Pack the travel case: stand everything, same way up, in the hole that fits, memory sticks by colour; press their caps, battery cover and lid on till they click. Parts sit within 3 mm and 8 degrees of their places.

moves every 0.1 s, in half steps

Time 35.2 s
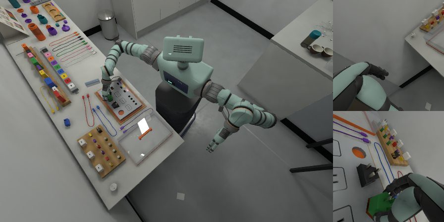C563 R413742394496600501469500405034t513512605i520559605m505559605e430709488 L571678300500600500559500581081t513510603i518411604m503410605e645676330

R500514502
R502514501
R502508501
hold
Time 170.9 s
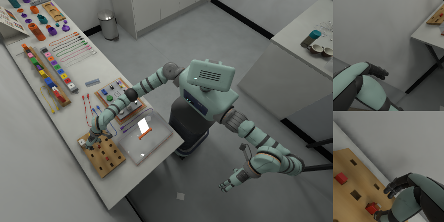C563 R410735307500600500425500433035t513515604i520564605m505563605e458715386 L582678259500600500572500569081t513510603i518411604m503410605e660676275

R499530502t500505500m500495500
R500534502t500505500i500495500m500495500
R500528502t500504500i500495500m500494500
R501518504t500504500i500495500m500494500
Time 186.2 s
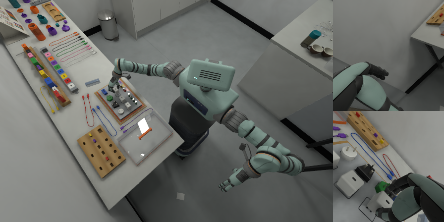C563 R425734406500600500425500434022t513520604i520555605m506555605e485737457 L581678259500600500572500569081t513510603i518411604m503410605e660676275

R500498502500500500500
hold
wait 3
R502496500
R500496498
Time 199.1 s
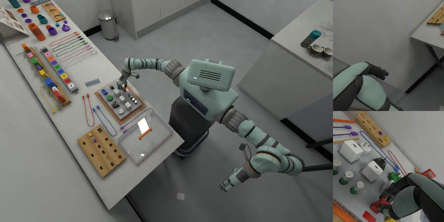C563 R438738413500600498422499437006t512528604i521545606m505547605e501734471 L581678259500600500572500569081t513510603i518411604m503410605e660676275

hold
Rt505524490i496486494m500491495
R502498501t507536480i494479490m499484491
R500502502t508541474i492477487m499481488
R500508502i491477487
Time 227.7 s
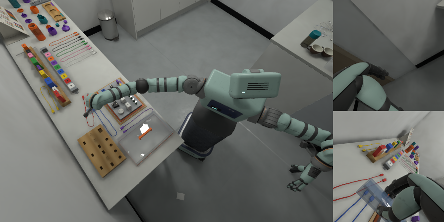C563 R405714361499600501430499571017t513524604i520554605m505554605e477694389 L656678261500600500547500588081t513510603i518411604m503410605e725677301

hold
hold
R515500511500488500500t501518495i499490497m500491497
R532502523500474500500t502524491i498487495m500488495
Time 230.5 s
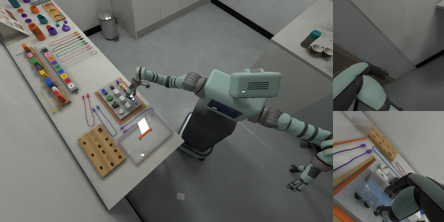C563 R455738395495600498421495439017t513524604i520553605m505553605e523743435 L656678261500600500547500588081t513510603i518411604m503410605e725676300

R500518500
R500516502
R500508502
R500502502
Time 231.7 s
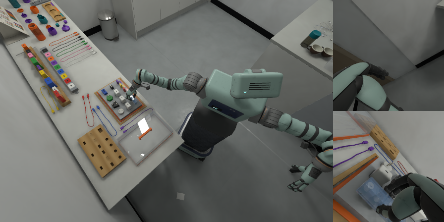C563 R455742395494600498422494438015t514524604i522552605m506553605e525746431 L657679261500600500547500588081t513510603i518411604m503410605e725676300

hold
hold
R499510502t503533485i495484494m499484493
R502502501t501512497i498494499m500494498e504502499
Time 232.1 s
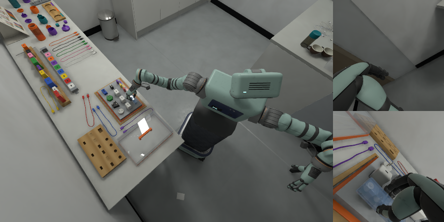C563 R455742395494600498421494439016t514524604i522553605m507553605e525746432 L656679261500600500547500588081t513510603i518411604m503410605e725676300

R502502501t500499500i501500500m499500500e503504497
R502500501t500499500i501501500m499501500e503502497
Rt500499500i501502500m499501500
Rt500498499i500502499m500502499
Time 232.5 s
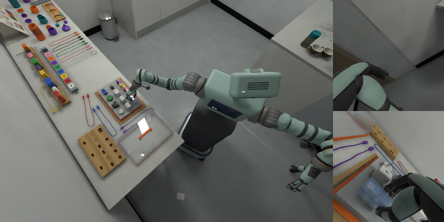C563 R455742395494600498421495438021t514522604i523555606m506556605e525746432 L656678261500600500547500588081t513510603i518411604m503410605e725676300

R502494501t500495499i500505499m500505499
R500488502t500490500i500511500m500512500
R502472500500498500500i498510500m500510500
R504456493500494500500t499495500i497506500m500505500
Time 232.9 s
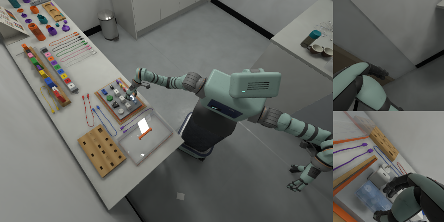C563 R455738395494600499422495438039t513513604i522565605m506566605e524744433 L656678261500600500547500588081t513510603i518411604m503410605e725676300

R514444472500480498500t499498500m500501500e461458526
R524438445500462498500e451452520
R535444420500446498500e444452507
R541452404500434498500e438454490
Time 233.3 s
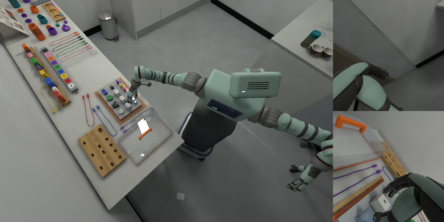C563 R461726381496600498446496416041t513512604i520566605m506566605e514734438 L656678261500600500547500588081t513510603i518411604m503410605e725676300

R544462397501428498500t500501500e434460474
R545470395501428498500e433464460
R547476394500428498500e434466446
R545478395500428498500e435468435
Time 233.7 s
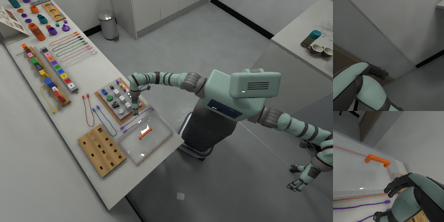C563 R470720357499600499497499400040t513513604i520566605m506566605e499725430 L655678261500600500547500588081t513510603i518411604m503410605e725676300

R545482395500428498500e439468422
R547486394500426498500e444470410
R546492397500428500500e450474403
R545498401500432500500e461480396
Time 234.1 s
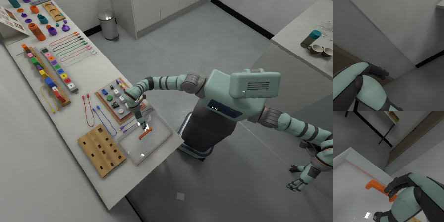C563 R480719335500600500549500413040t513513604i520566605m506566605e486718412 L656678261500600500547500588081t513510603i518411604m503410605e725676301

R537510419498446500500
R526516443498462500500
R514512472498480500500
hold
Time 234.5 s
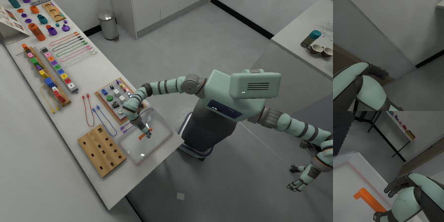C563 R484722324500600501568501427040t513513604i520566605m506566605e483717398 L656678261500600500547500588081t513510603i518411604m503410605e725676301

R500498502498498500500
hold
hold
hold
hold
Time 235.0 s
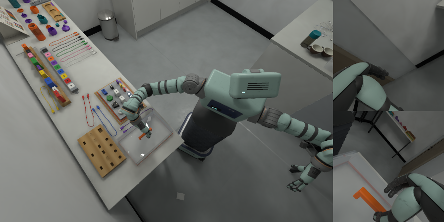C563 R484722324500600500569500427040t513513604i520566605m506566605e483717397 L656678261500600500547500588081t513510603i518411604m503410605e725676301

R501504504500502500500t500505500i500495500m500495500
R499512504
R499516504
R501520504t500503500i500496500m500495500
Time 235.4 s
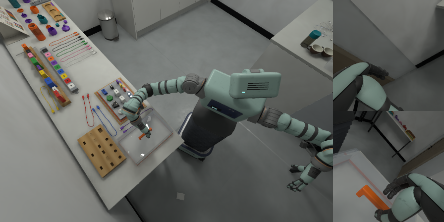C563 R484725325500600500568500427031t513518604i520561605m506561605e484719398 L656678261500600500547500588081t513510603i518411604m503410605e725676301

R500516502t500503500i500496500
R500510502i500496500m500495500
R502504501t500503500i500496500m500495500
Rt500503500i500496500m500495500
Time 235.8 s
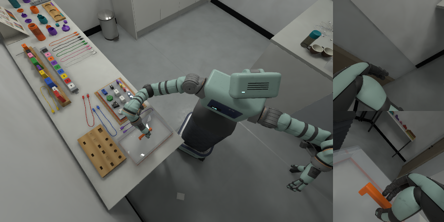C563 R484728325500600500568500427023t513520604i520556605m506555605e485721398 L656678261500600500547500588081t513510603i518411604m503410605e725676301

Rt500503500i500496500m500495500
Rt500503500i500496500m500495500
Rt500503500i500496500m500495500
Rt500504500i500496500m500495500
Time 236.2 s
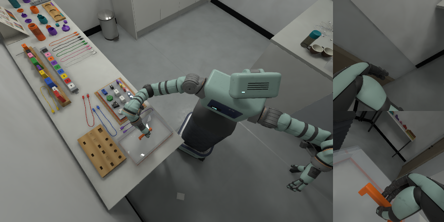C563 R484727325500600500568500427015t513524604i520552605m506550606e485721398 L656678261500600500547500588081t513510603i518411604m503410605e725676301

Ri500496500m499500500
Rt500504500i500496500
Rt500499500i500496500
Rt500503499i499499499m500497499
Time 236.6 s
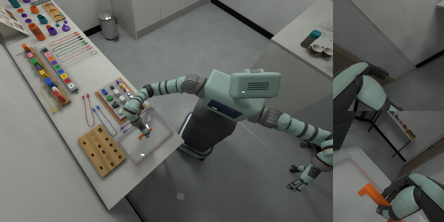C563 R484727325500600500568500427012t513525605i520549606m505551605e485721398 L656678261500600500547500588081t513510603i518411604m503410605e725676301

Rt501510497i499496498m500493498
Rt501517494i498494497m500491496
Rt501517494i499493497m500492496
hold
Ri499493498
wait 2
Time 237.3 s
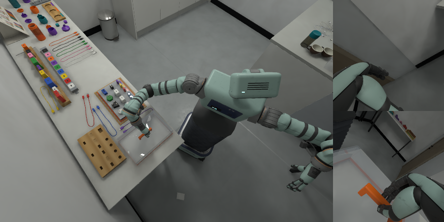C563 R484728325500600500568500427009t513527604i520548605m506548605e485721398 L656678261500600500547500588081t513510603i518411604m503410605e725676301

R499474504500502500500t501514496
R494452510500506500500t501513496i499494498m499493497e486470501
R482440527500516500500e486462518
R467434545500528500500t501512496i499495498e489458540
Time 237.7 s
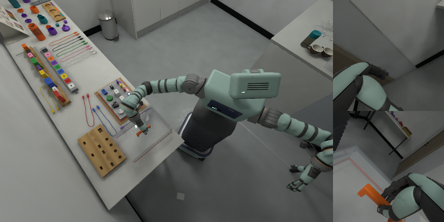C563 R481718328500600500561500421009t513526604i520548605m505549605e483716401 L655678261500600500547500588081t513510603i518411604m503410605e725676301

R455440562502536500500m499494497e495462557
R447452572502542500500
R441462573502546500500t501511497
R441468573502546501500
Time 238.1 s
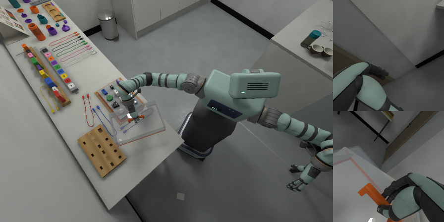C563 R469709344501600501532500405009t513526604i520549605m505548605e484709414 L655678261500600500547500588081t513510603i518411604m503410605e725677300

R444472575504546501500e515490548
R444474575504546499500m500494498
R442480575504546499500
R442482575504548501500
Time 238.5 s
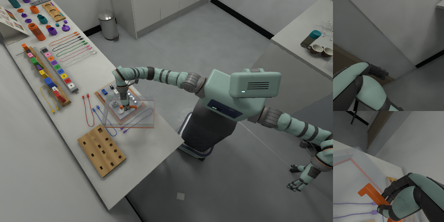C563 R456704360502600502498502400009t513526604i520549605m505548605e487706425 L655678261500600500547500588081t513510603i518411604m503410605e725676301

R444484575502548501500
R444488575502546500500e511502522
R442492577504546499500e510504516
R442496575504546499500
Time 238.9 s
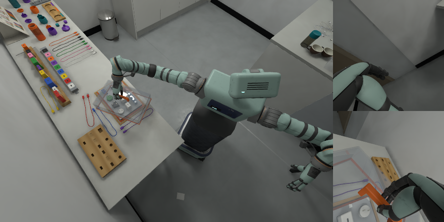C563 R443703376504600502464504407009t513526604i520549605m505548606e490706430 L655678261500600500547500588081t513510603i518411604m503410605e725676300

R444500575502546500500
R444508577502548500500
R444524577504548499500e509522502
R447540572504544499500
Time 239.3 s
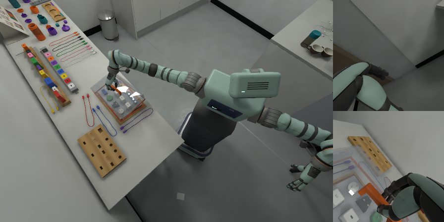C563 R431707393506600502434505425009t513526604i520549605m505548606e492708433 L655678261500600500547500588081t513510603i518411604m503410605e725676300

R462552550502532501500
R480556527502518501500
R495536512
R501510504
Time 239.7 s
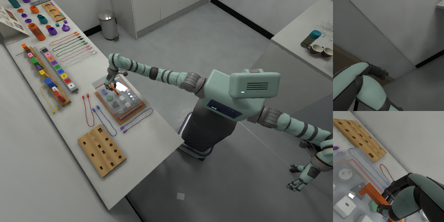C563 R426717398506600502425506434009t514526604i520549605m505548605e494715432 L655678261500600500547500588081t513510603i518411604m503410605e725676300

hold
hold
hold
hold
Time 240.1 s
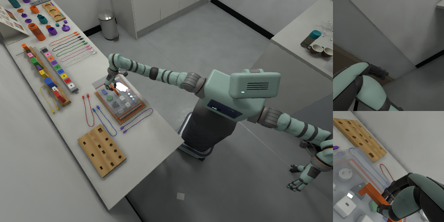C563 R426717398506600502425506434009t513526604i520549605m505548605e494715431 L655678261500600500547500588081t513510603i518411604m503410605e725676300

R504494501
hold
hold
hold
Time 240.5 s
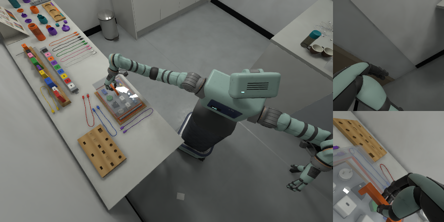C563 R427717398506600502425506434009t513526604i520549605m505548605e495715432 L655678261500600500547500588081t513510603i518411604m503410605e725676300

R501500498503500503500
R501504496505500505500
R501508498
R502512500
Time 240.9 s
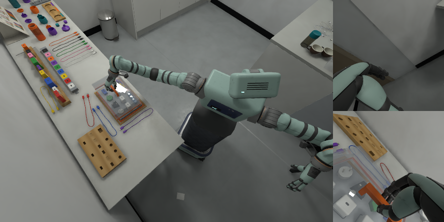C563 R426719397504600504425506434009t513526604i520549605m505548605e495717431 L655678261500600500547500588081t513510603i518411604m503410605e725676300

R508508498
R516500496
R514498497e506510499
R510500498502500501500
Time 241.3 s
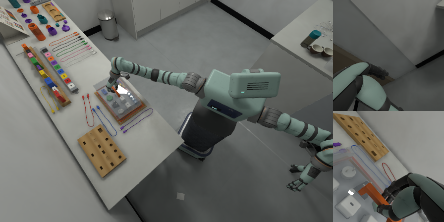C563 R428721397504600504425506434009t513526604i520549605m505548605e496719431 L655678261500600500547500588081t513510603i518411604m503410605e725676300

R509500502503500503500
R510500506t499511497i499496499m500494497
R508502508497500505500
R506504509494500508500
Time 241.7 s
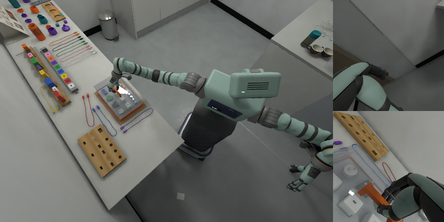C563 R430722397500600504425503434010t513526604i520549605m505548605e498722432 L655678261500600500547500588081t513510603i518411604m503410605e725676300

R505500505
hold
hold
R502498500t501516494i499493497m499491495
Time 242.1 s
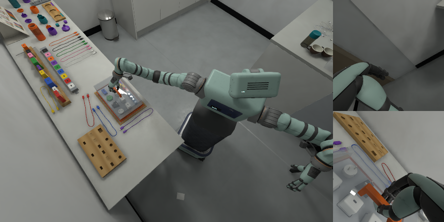C563 R430723398499600503425501434010t513526604i519549605m505548605e499724431 L655678261500600500547500588081t513510603i518411604m503410605e725676300

R502512501t504532484i498485493m499484490
R500524502t507545468i496477487m498476483
R499518502t508546465i495476486m499475482
R499510502t508547465m499475483
